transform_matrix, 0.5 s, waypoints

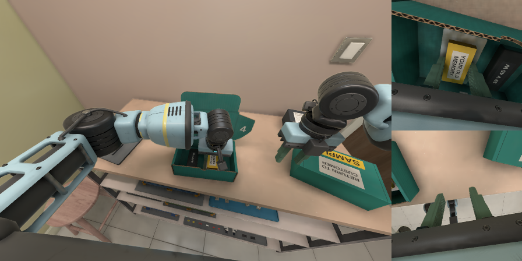R 436 -245 147, 0 -1 -100, -3 -100 1, 44. L 490 -31 32, 15 -1 -99, 3 100 -1, 41. Base. Head 6 44. Camera 189 8 479, 71 7 -70, 10 -99 0
right matrix: 0.999 -0.032 0.001 0.436 -0.032 -0.999 -0.007 -0.245 0.001 0.007 -1.000 0.147; gripper: 0.044
left matrix: -0.989 0.028 0.146 0.490 0.027 1.000 -0.012 -0.031 -0.146 -0.008 -0.989 0.032; gripper: 0.041
base: 0.000 0.000 0.000
head: 0.100 0.774

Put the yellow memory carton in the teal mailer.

right matrix: 0.999 -0.032 0.001 0.436 -0.032 -0.999 -0.007 -0.246 0.001 0.007 -1.000 0.147
left matrix: -0.989 0.028 0.147 0.490 0.027 1.000 -0.013 -0.031 -0.147 -0.009 -0.989 0.026; gripper: 0.057
head: 0.100 0.772
